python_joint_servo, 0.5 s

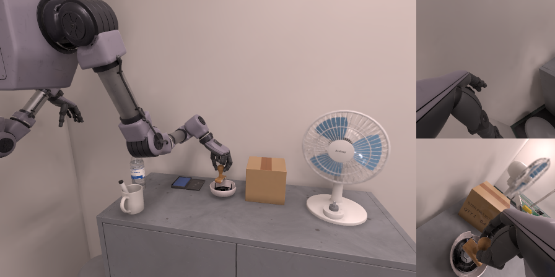R joints 16 8 72 -29 -86 88, 486 -442 126, 0 0 -100, 3 -100 0, 22, tips 15 26 124, 22 63 126, 5 63 125, -12 43 56, -28 40 51. L joints 5 10 130 9 -98 7, 450 300 317, 0 0 -100, -100 0 0, 96, tips 15 12 123, 26 -105 124, 5 -106 125, -16 -106 122, -40 -102 103. Torso joints 722. Base. Camera -470 -644 516, 93 25 -25, 26 -97 -2
right.servo_j([0.272, 0.138, 1.260, -0.514, -1.496, 1.531])
right.gripper.move(0.022)
right.move_thumb(0.015, 0.026, 0.124)
right.move_index(0.022, 0.063, 0.126)
right.move_middle(0.005, 0.063, 0.125)
right.move_ring(-0.012, 0.043, 0.056)
right.move_little(-0.028, 0.040, 0.051)
left.servo_j([0.096, 0.181, 2.273, 0.155, -1.713, 0.117])
left.gripper.move(0.096)
left.move_thumb(0.015, 0.012, 0.123)
left.move_index(0.026, -0.105, 0.124)
left.move_middle(0.005, -0.106, 0.125)
left.move_ring(-0.016, -0.106, 0.122)
left.move_little(-0.040, -0.102, 0.103)
torso.move(0.722)
base.move(0.000, 0.000, 0.000)

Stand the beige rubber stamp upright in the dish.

right.servo_j([0.273, 0.138, 1.257, -0.515, -1.510, 1.553])
right.gripper.move(0.007)
right.move_thumb(0.018, 0.047, 0.118)
right.move_index(0.021, 0.049, 0.121)
right.move_middle(0.005, 0.055, 0.122)
right.move_ring(-0.012, 0.042, 0.056)
right.move_little(-0.027, 0.040, 0.051)
